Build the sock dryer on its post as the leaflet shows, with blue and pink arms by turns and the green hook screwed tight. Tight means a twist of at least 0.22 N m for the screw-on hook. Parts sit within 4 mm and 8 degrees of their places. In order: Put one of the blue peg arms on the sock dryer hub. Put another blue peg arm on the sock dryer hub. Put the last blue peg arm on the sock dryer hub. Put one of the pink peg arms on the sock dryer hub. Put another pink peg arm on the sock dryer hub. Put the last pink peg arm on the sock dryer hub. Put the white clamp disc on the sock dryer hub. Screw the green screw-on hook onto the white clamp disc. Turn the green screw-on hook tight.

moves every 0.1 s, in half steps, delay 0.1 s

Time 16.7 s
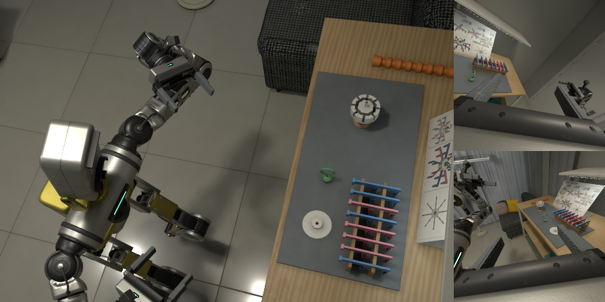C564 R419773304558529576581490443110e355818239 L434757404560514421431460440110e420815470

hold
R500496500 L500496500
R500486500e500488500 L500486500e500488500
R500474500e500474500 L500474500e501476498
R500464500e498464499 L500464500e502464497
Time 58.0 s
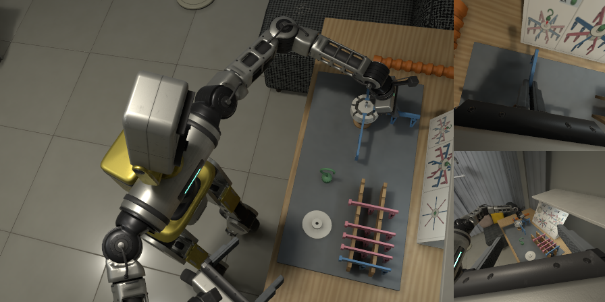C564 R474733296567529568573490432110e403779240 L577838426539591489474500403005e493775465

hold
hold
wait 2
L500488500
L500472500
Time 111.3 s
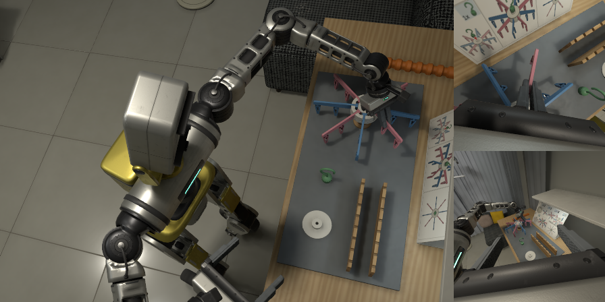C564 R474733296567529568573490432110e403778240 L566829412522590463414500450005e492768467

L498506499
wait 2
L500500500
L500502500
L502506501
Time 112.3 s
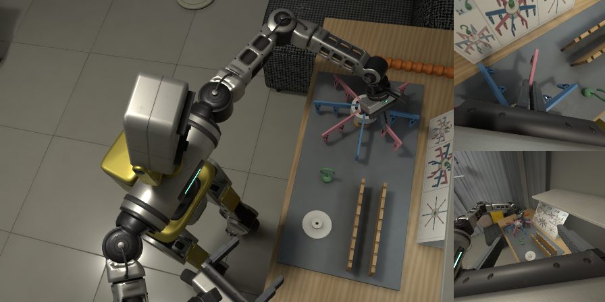C564 R474733296567529568573490432110e403778240 L566832412522590463413500450005e492768466

L499508502
L500510500
L500510500
L500510500
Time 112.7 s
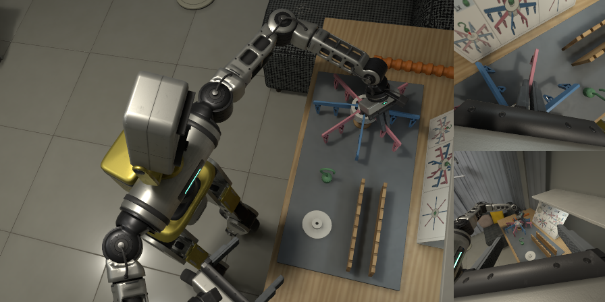C564 R474733296567529568573490432110e403778240 L566834412522590463414500450005e492768466

L500510500
L500512500
L500512500
L500510500
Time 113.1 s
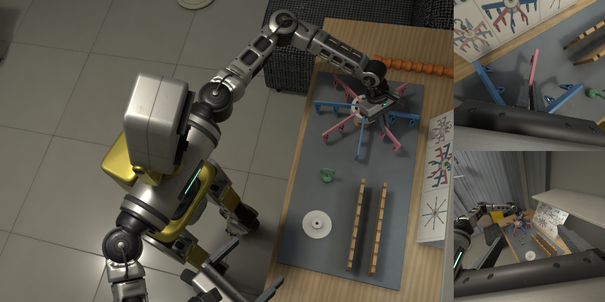C564 R474733296567529568573490432110e403778240 L566837412522590463414500450005e493769466

L500508500
L500506500
L500504500
hold
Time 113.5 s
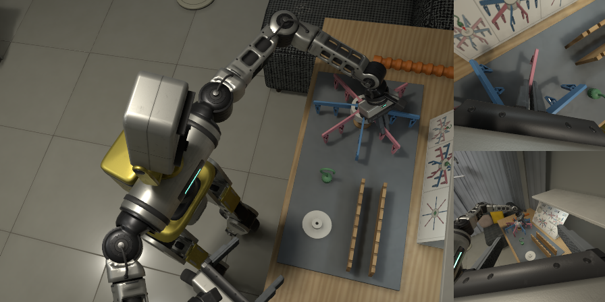C564 R474733296567529568573490432110e403778240 L566838412522590463414500450005e493769466

hold
L500502500500500500517
hold
L500500500
hold
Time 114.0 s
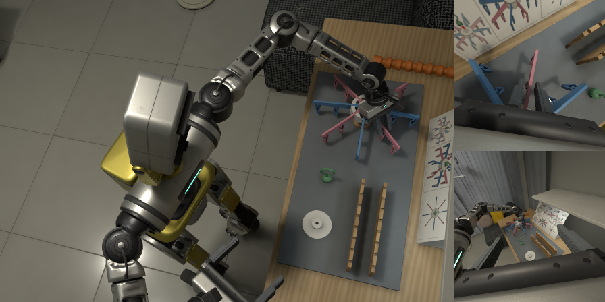C564 R474733296567529568573490432110e403778240 L566839412522590463414500450022e493769465

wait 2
L500486500
L498470499
L495448494
L487432484499498502505
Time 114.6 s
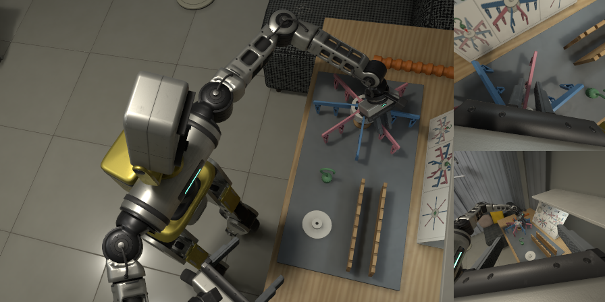C564 R474733296567529568573490432110e403778240 L566835412522590463413500450022e493769466

L466438460499496502500
L446458437502494501507
L435480425503492502500
L431494420502490501504
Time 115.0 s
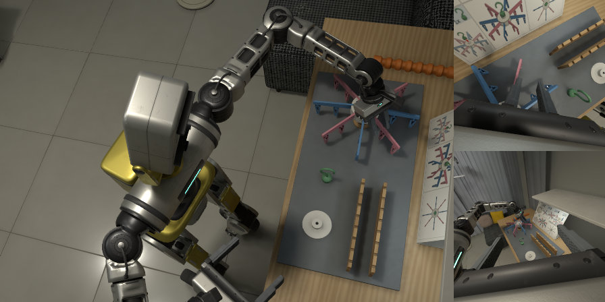C564 R474733296567529568573490432110e403778240 L559823403522590464415500447031e490767468

L431502420502490501500
L431504420501490503504
L431506420501492503500
L431506420502492501504
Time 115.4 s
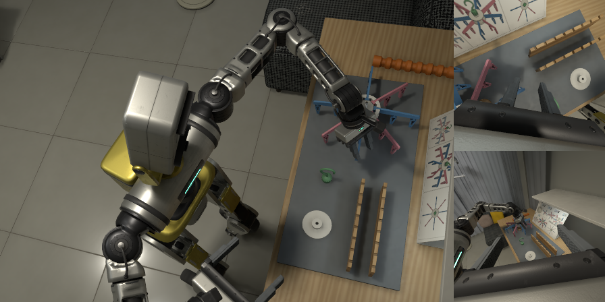C564 R474733296567529568573490432110e403778240 L544823385524591467419500441039e493768465

L431504420502490501500e548504450
L431504420501490503504e551500443
L431506420501490503500e553506432
L430510421501490503504e553512418
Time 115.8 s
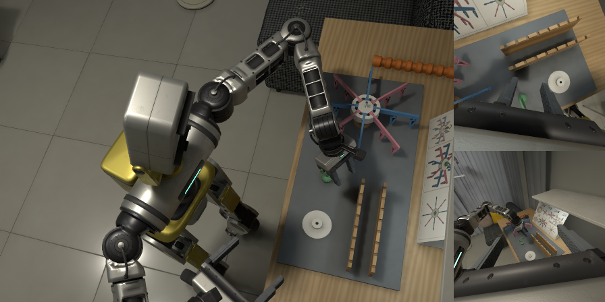C564 R474733296567529568573490432110e403778240 L529823367526592470423500436047e503769455

L432520422502490501500e552516409
L437532426502492501500e545518402
L451556440501494503500
L466576460501496503500
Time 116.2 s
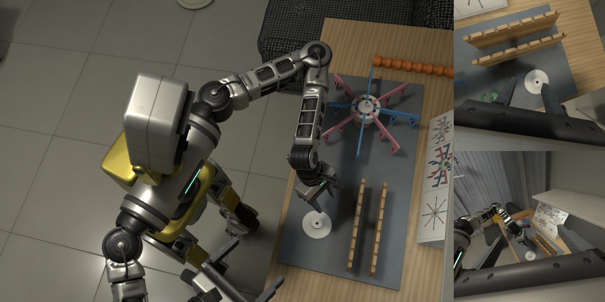C564 R474733296567529568573490432110e403778240 L514828350527592473428500431051e515772435

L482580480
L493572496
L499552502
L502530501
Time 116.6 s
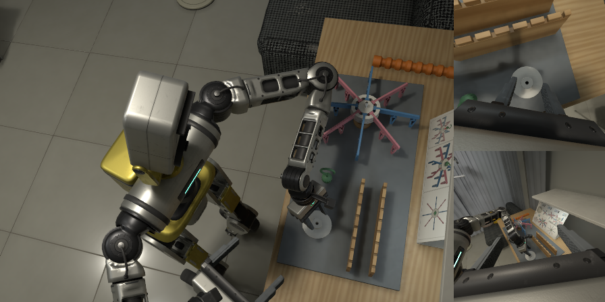C564 R474733296567529568573490432110e403778240 L509845344526593474429500429051e516781427

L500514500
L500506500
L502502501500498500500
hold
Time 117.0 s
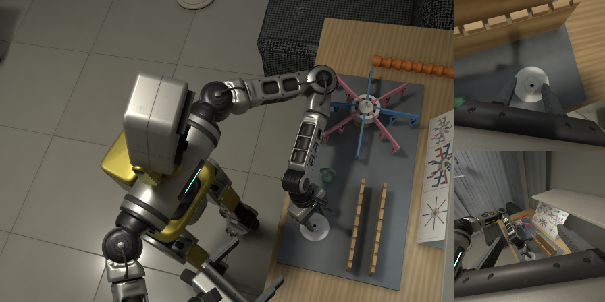C564 R474733296567529568573490432110e403778240 L509849345526593474429500429051e516783427

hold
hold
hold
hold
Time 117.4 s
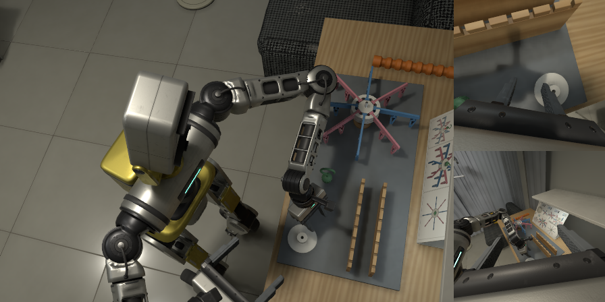C564 R474733296567529568573490432110e403778240 L510849345526593474430500429051e516783427

L493500493
L481502485e506502477
L467508473e506510458
L459512465e504518447
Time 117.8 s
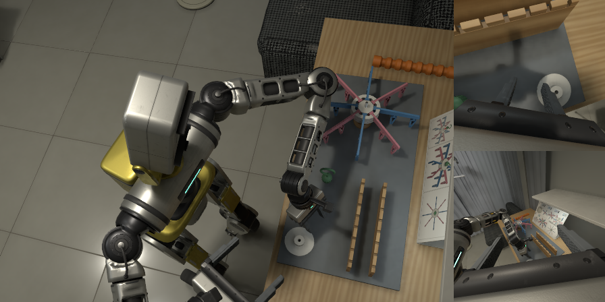C564 R474733296567529568573490432110e403778240 L508849343526593474430500429051e516784424

L463522470
L476528479
L488526489
L497518498
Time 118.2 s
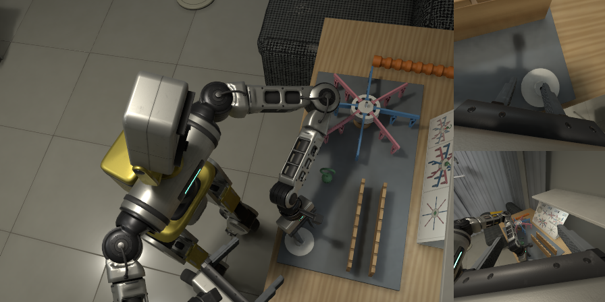C564 R474733296567529568573490432110e403778240 L500854337526593474430500429051e517788415

L498520503
L497520505503502499460
L497520505504502501460
L497520505506500502460
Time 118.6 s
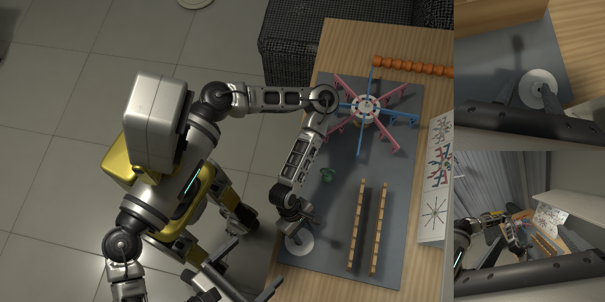C564 R474733296567529568573490432110e403778240 L500854336527592471430499429048e516789415

L503520507506500499483
hold
hold
hold
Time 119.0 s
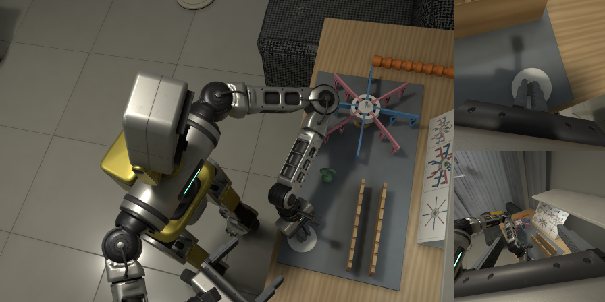C564 R474733296567529568573490432110e403778240 L500854335527592471429499429010e516789415

hold
L498514506506500502510
L498508506506500502530
L494500501
L491492499504498501512
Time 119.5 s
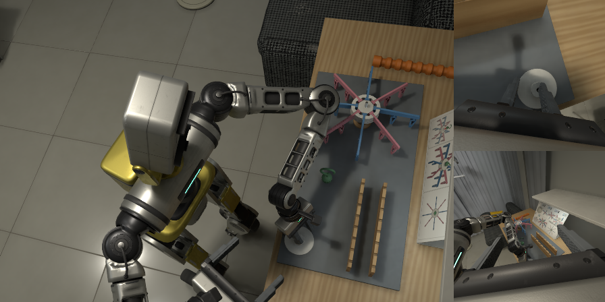C564 R474734296567529568573490432110e403778240 L500854336526592473429499429040e516789415

L488490497504500501500
L489494495504500501500
L494498498
hold
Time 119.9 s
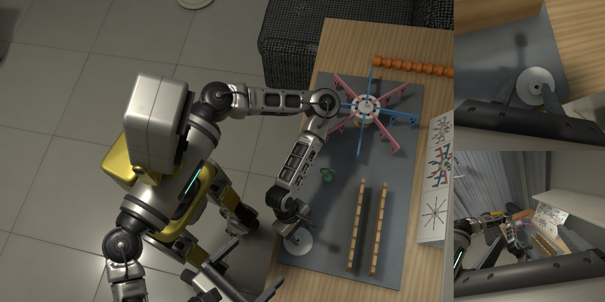C564 R474733296567529568573490432110e403778240 L497852335526593476430501429052e517789412

hold
L486498488498500499504
L474498478497500498500
L480502484497502498500
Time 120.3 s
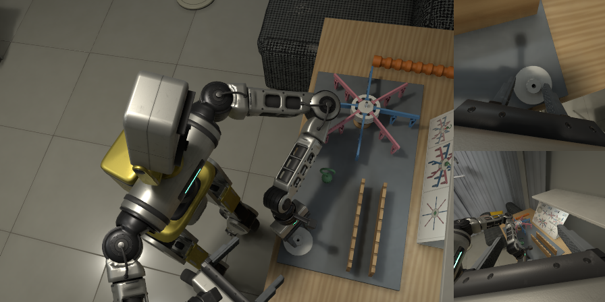C564 R474733296567529568573490432110e403778240 L495852334526593475430501429056e517789410

L493508493
L498516499
L500518500
L500514500
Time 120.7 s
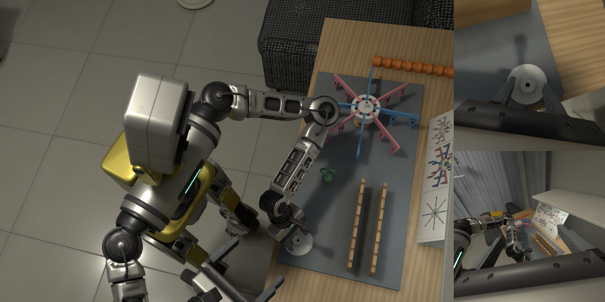C564 R474733296567529568573490432110e403778240 L494854332527593474429501429056e516792407

L500510500
L500508500
hold
hold
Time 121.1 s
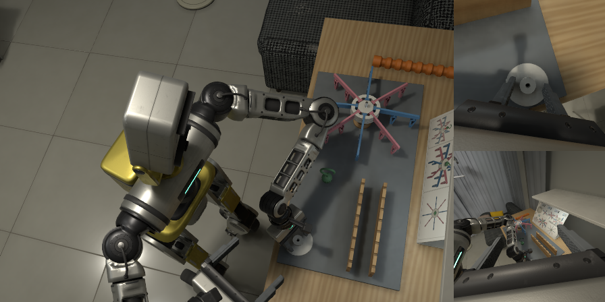C564 R474733296567529568573490432110e403778240 L494856332527593474429500429056e515793407

L502500501500498500460
L502500501500498500460
L500500500500500500460
L498500499500502500490
